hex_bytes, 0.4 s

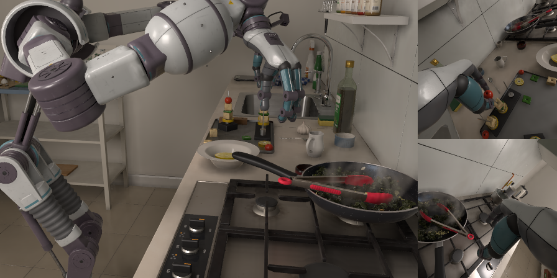R 148 211 846, -3 100 -2, 39 -1 -92, 76, tips 21 10 153, 30 106 155, 5 106 155. L 219 285 1526, -5 100 -6, -78 0 62, 12, tips 22 -35 153, 23 -80 155, 9 -55 80. Base. Camera 480, 0 32 95, 100 0 0

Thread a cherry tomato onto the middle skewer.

8008008008008008005B78008008008008008008008008007F78018118127F280AFFF800800800800800800800800800800800800
